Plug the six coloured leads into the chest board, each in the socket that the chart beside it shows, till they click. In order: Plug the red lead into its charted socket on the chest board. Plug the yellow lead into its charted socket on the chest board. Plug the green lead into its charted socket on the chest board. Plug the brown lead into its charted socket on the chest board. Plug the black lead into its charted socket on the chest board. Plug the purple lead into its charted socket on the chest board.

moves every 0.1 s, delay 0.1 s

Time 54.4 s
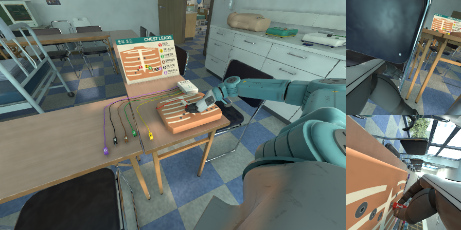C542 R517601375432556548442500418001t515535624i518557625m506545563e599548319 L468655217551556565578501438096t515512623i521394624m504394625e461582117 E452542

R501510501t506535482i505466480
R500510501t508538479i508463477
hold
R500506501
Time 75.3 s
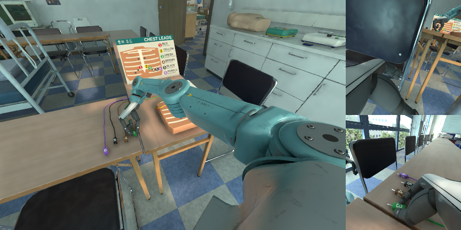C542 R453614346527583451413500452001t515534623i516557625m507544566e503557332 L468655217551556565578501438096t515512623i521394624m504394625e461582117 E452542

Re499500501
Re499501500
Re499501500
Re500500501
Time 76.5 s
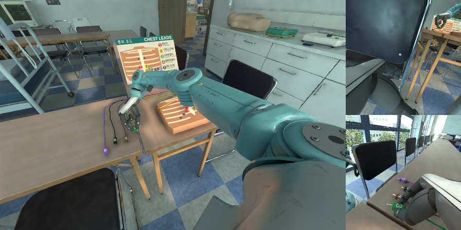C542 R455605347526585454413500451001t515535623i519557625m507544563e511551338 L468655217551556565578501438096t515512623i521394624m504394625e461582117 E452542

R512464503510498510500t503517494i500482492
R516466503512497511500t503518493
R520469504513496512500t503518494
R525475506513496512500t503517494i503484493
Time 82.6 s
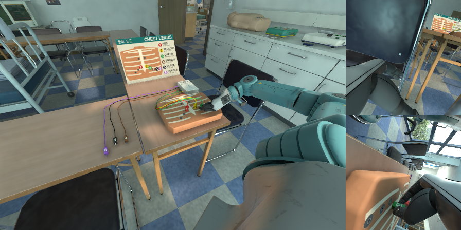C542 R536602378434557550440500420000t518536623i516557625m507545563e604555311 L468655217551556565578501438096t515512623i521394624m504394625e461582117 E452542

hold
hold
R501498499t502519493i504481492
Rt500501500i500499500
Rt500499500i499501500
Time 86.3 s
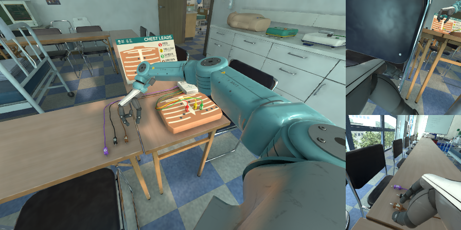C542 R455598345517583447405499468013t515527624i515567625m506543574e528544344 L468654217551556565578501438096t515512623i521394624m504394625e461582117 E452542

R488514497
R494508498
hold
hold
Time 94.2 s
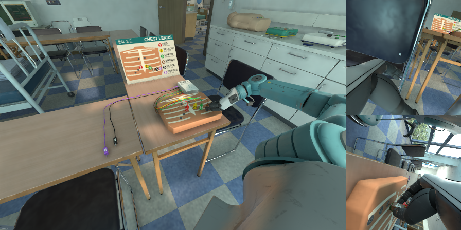C542 R543599376434556550440500420002t518534624i518557625m507546562e606554308 L468655217551556565578501438096t515512623i521394624m504394625e461582117 E452542

R501507501t505527488i503474487
R500507501t505531485i505471485
R500508500t506534483i507469483
R500509500t506537480i508465479
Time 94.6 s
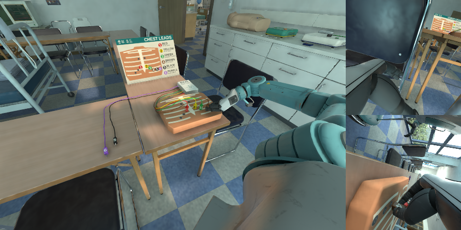C542 R543601376434556550439500420002t518535624i516557625m507546562e606554308 L468655217551556565578501438096t515512623i521394624m504394625e461582117 E452542

R500509500
R500507501
R500507501
hold
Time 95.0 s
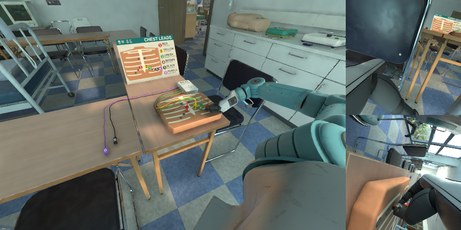C542 R543602377434555550439500420001t517536623i516557625m507546562e606554309 L468655217551556565578501438096t515512623i521394624m504394625e461582118 E452542

R499503500
R499500500
hold
hold
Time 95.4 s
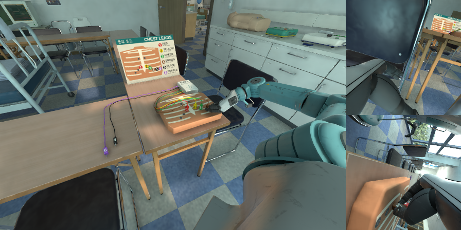C542 R543602376434556550439500420001t517536623i516557625m507546562e606554308 L468655217551556565578501438096t515512623i521394624m504394625e461582117 E452542

R499499500
R499498500
hold
hold
R500498500t502520493i503481492
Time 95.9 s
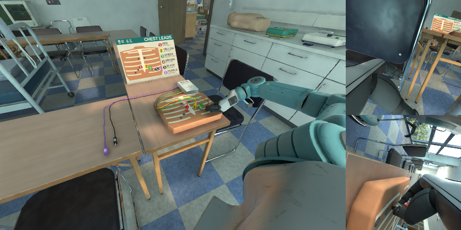C542 R543602376434556550439500420001t518535623i516557625m507546562e606553308 L468655217551556565578501438096t515512623i521394624m504394625e461582117 E452542

Rt499500500i500499500
R500498499t500499500i500501500
R501497498t500499500i500501500
R506494496t500499499i500501499
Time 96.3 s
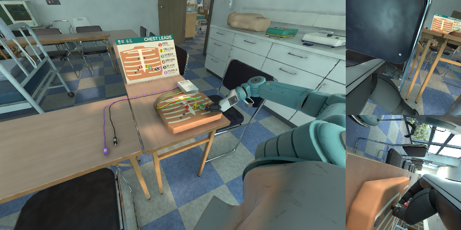C542 R543601376434556550440500420003t518534624i516559625m507546562e606553308 L468655217551556565578501438096t515512623i521394624m504394625e461582117 E452542

R510490493t500498499i500502499e505504491
R512480491499500499500t499494500i500507500m500499504
R510470491498501499500t498494501m500500505
R499464490494502496500t497496501m500499504
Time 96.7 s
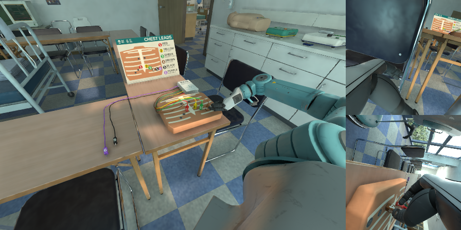C542 R547596373434556550439500420008t518531623i516562625m507545563e608554304 L468654217551556565578501438096t515512623i521394624m504394625e461582117 E452542

R485463490491503493500m500499506
R469474489488503491500m500500504e497486510
R460487489486504490500m500501504e493490515
R456495489485505490500m500500502
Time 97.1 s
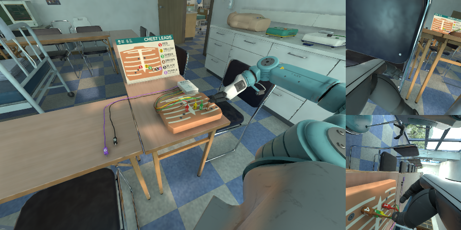C542 R541583369442568545436496423014t515527624i516567625m507544570e610548304 L468655217551556565578501438096t515512623i521394624m504394625e461582117 E452542

R455498490485505489500m500500502
R455499490485505489500
R455500489485505489500m499500502
R455500489485505489500
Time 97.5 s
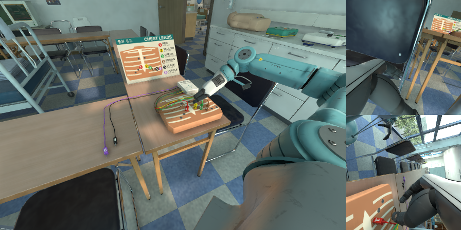C542 R523581364458585532430491430014t515527624i516567625m507544572e603542314 L468654217551556565578501438096t515512623i521394624m504394625e461582117 E452542

R455500490485505489500m500499501
R455501491485505489500i499500500m500499501
R455501491485505489500
R455501490485506489500e459495528
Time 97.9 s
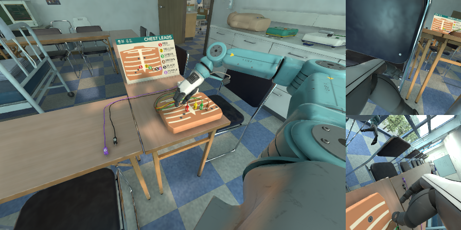C542 R504582359475596514423489437014t515527624i516567625m506544574e590540329 L468654217551556565578501438096t515512623i521394624m504394625e461582117 E452542

R455501490486506489500
R456501490486505489500
R456502490485505489500
R455502491485505489500
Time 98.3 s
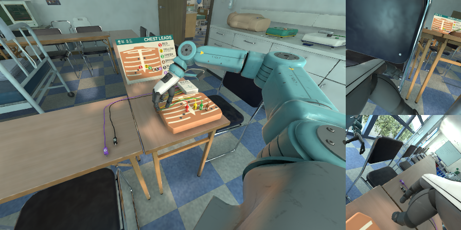C542 R485583354492599493416489446014t515527624i515567625m506543574e570539340 L468655217551556565578501438096t515512623i521394624m504394625e461582117 E452542

R455502491486505489500
R455505490486505490500
R456508491486506490500
R458513491486505489500
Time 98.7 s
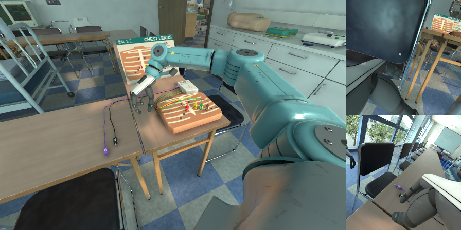C542 R467584349507596472411493455014t515527624i515567625m506543574e547539345 L468655217551556565578501438096t515512623i521394624m504394625e461582117 E452542

R460518491486505489500
R463523492489504492500
R467525493492503494500
R473525494495502496500
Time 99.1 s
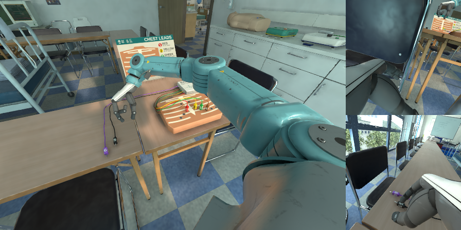C542 R450591345518586452408498462014t515527624i515567625m506543574e522544342 L468655217551556565578501438096t515512623i521394624m504394625e461582117 E452542

R479523495498502498500
R485519496
R488515497500500500500
R493509498
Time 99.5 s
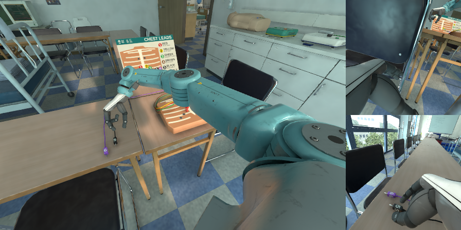C542 R441601342520583447407500464014t515527624i515567625m506543574e507551336 L468655217551556565578501438096t515512623i521394624m504394625e461582117 E452542

hold
hold
hold
R494506496
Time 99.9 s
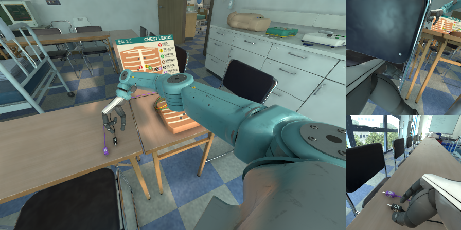C542 R439603341520583447407500464014t515527624i515567625m506543574e503552333 L468655217551556565578501438096t515512623i521394624m504394625e461582117 E452542

R490513491501501500500
R490518489
R494518492500501500500
R497516494500501500500
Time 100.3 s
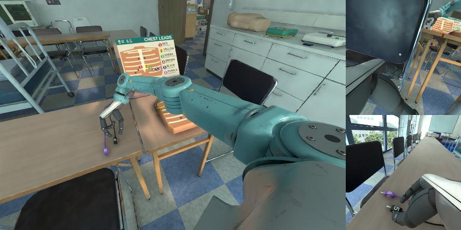C542 R436607339520583448407500464014t515527624i515567625m506543574e501554331 L468655217551556565578501438096t515512623i521394624m504394625e461582117 E452542

R499512496t500503500i500498500
R500508498t500505500i500495500
R500505499
Rt500504500i501495500
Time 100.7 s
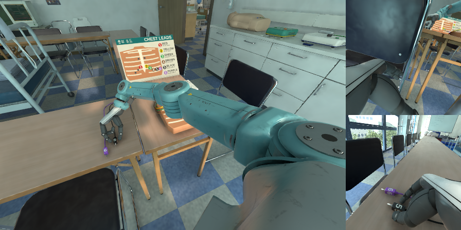C542 R435613337520583448406500465011t515529624i515566625m506543574e501557330 L468655217551556565578501438096t515512623i521394624m504394625e461582117 E452542

Rt500499500i500499500
Rt500510497i501490497m500500499
Rt501520493i503480493m500500497
Rt503532486i506470485
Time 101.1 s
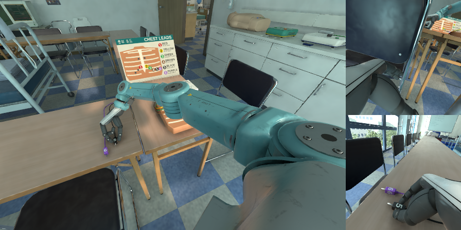C542 R435613336520583448406500465004t516532624i516560625m506543574e501557330 L468655217551556565578501438096t515512623i521394624m504394625e461582117 E452542

Rt504531485i506470484m500500497
Rt504532484i506470483m500500497
Rt504532484i506469483m500500497
Rt505532484i507468482m500500497
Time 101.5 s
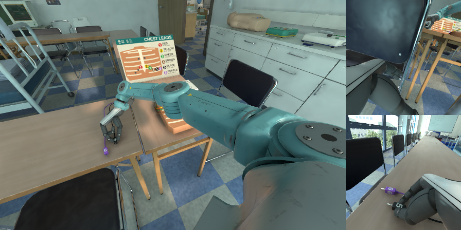C542 R435613336520583448406500465000t515536623i516558624m506543571e501558330 L468655217551556565578501438096t515512623i521394624m504394625e461582117 E452542

Rt505533483i507467481m500500497
hold
Rt505535482i507466480m500500497
R501496501t506536481i508465479m500500497
